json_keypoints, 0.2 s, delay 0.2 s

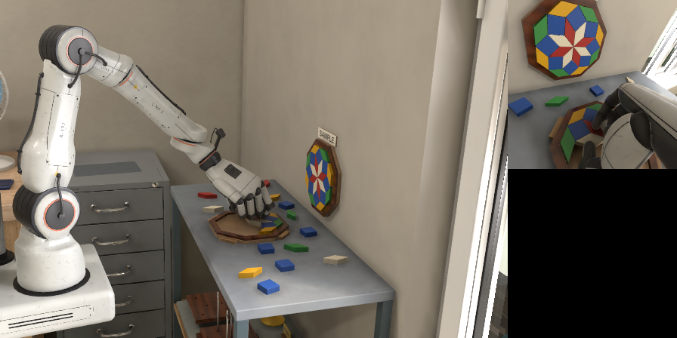R 610 95 23, 31 18 -93, 55 -83 2, 14, tips 24 42 155, 24 91 157, 9 63 99, -14 58 88, -31 56 80. Base. Camera -21 -1311 618, 39 87 -28, 92 -40 3
{"arm": {"points": [572.8, 73.7, 135.0, 600.2, 109.3, 22.5, 618.8, 81.2, 23.2], "thumb": [24.4, 41.9, 154.6], "index": [24.4, 91.0, 156.8], "middle": [9.2, 62.8, 99.4], "ring": [-14.1, 57.7, 88.2], "little": [-30.8, 55.9, 80.1]}, "base": [0.0, 0.0, 0.000]}

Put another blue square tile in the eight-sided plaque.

{"arm": {"points": [605.5, 97.0, 148.7, 633.2, 135.9, 36.4, 654.5, 98.3, 37.0], "thumb": [23.4, 35.1, 154.6], "index": [23.4, 98.2, 155.9], "middle": [9.2, 62.2, 105.1], "ring": [-14.0, 57.7, 92.9], "little": [-29.7, 56.1, 82.8]}, "base": [0.0, -0.1, 0.000]}
